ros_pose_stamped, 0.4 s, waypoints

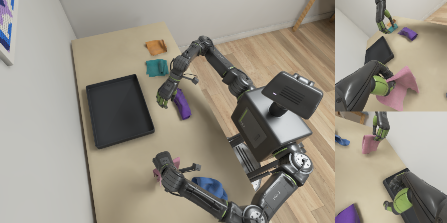R 411 -283 950, -1 0 -100, 87 49 0, 40, tips 15 19 124, 21 74 125, 4 74 125, -12 75 122, -27 77 110. L 529 19 928, 0 -2 -100, 0 100 -2, 0, tips 17 -44 122, 21 -60 125, 4 -59 125, -13 -56 122, -27 -57 110. Base. Camera 618 275 1835, -18 -49 -85, -94 33 0
right_pose: {position: {x: 0.4107, y: -0.2832, z: 0.9496}, orientation: {x: -0.503, y: -0.864, z: 0.001, w: 0.004}}
right_gripper: {position: 0.0398}
right_thumb: {thumb_x: 0.0146, thumb_y: 0.0194, thumb_z: 0.1243}
right_index: {index_x: 0.0212, index_y: 0.0740, index_z: 0.1250}
right_middle: {middle_x: 0.0037, middle_y: 0.0743, middle_z: 0.1252}
right_ring: {ring_x: -0.0125, ring_y: 0.0751, ring_z: 0.1217}
right_little: {little_x: -0.0271, little_y: 0.0770, little_z: 0.1096}
left_pose: {position: {x: 0.5293, y: 0.0194, z: 0.9285}, orientation: {x: 0.000, y: 1.000, z: -0.011, w: 0.002}}
left_gripper: {position: 0.0002}
left_thumb: {thumb_x: 0.0166, thumb_y: -0.0443, thumb_z: 0.1217}
left_index: {index_x: 0.0210, index_y: -0.0598, index_z: 0.1252}
left_middle: {middle_x: 0.0043, middle_y: -0.0593, middle_z: 0.1245}
left_ring: {ring_x: -0.0125, ring_y: -0.0561, ring_z: 0.1222}
left_little: {little_x: -0.0273, little_y: -0.0569, little_z: 0.1096}
base: {forward: 0.0000, left: 0.0000, turn_left: 0.000}

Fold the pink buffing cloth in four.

right_pose: {position: {x: 0.4106, y: -0.2832, z: 0.9496}, orientation: {x: -0.503, y: -0.864, z: 0.001, w: 0.004}}
right_gripper: {position: 0.0397}
right_thumb: {thumb_x: 0.0147, thumb_y: 0.0191, thumb_z: 0.1243}
right_index: {index_x: 0.0212, index_y: 0.0741, index_z: 0.1250}
right_middle: {middle_x: 0.0038, middle_y: 0.0744, middle_z: 0.1251}
right_ring: {ring_x: -0.0124, ring_y: 0.0751, ring_z: 0.1216}
right_little: {little_x: -0.0272, little_y: 0.0772, little_z: 0.1096}
left_pose: {position: {x: 0.5296, y: 0.0197, z: 0.9284}, orientation: {x: 0.000, y: 1.000, z: -0.012, w: 0.002}}
left_gripper: {position: 0.0000}
left_thumb: {thumb_x: 0.0175, thumb_y: -0.0553, thumb_z: 0.1173}
left_index: {index_x: 0.0205, index_y: -0.0492, index_z: 0.1215}
left_middle: {middle_x: 0.0042, middle_y: -0.0571, middle_z: 0.1234}
left_ring: {ring_x: -0.0124, ring_y: -0.0557, ring_z: 0.1217}
base: {forward: 0.0001, left: 0.0000, turn_left: 0.000}
